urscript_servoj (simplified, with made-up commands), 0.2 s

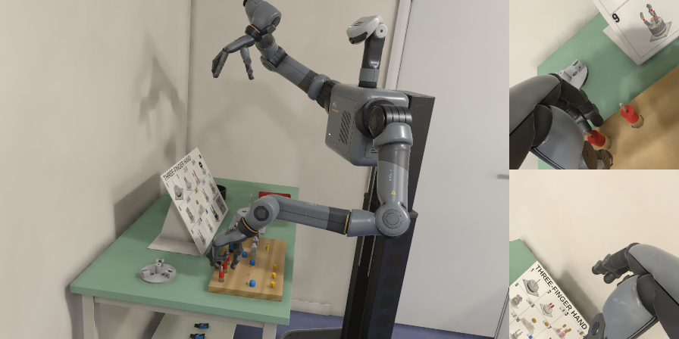R joints 102 65 -54 99 -95 98 -124, 500 -72 587, 0 0 -100, 100 0 0, 96, tips 17 -13 122, 29 106 123, 6 107 125, -18 107 121. L joints 0 32 -23 106 23 -56 11, 529 228 49, -1 0 -100, -95 31 0, 30, tips 17 -23 124, 26 -69 125, 6 -70 124, -13 -40 67. Torso joints 760. Base. Camera 692 1313 679, -20 -94 -29, -98 18 8
right: servoj([1.7884, 1.1332, -0.9446, 1.7209, -1.6611, 1.7168, -2.1662])
right: rq_move(0)
right: set_thumb([0.017, -0.013, 0.122])
right: set_index([0.029, 0.106, 0.123])
right: set_middle([0.006, 0.107, 0.125])
right: set_ring([-0.018, 0.107, 0.121])
left: servoj([0.0022, 0.5618, -0.4000, 1.8450, 0.3988, -0.9698, 0.2001])
left: rq_move(177)
left: set_thumb([0.017, -0.023, 0.124])
left: set_index([0.026, -0.069, 0.125])
left: set_middle([0.006, -0.070, 0.124])
left: set_ring([-0.013, -0.040, 0.067])
set_torso([0.760])
set_base([0.000, 0.000, 0.0000])

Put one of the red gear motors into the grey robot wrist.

left: servoj([0.0020, 0.5610, -0.4003, 1.8443, 0.3968, -0.9687, 0.2003])
left: rq_move(183)
left: set_thumb([0.017, -0.027, 0.124])
left: set_index([0.026, -0.067, 0.125])
left: set_middle([0.006, -0.067, 0.124])
set_base([0.000, 0.000, -0.0001])
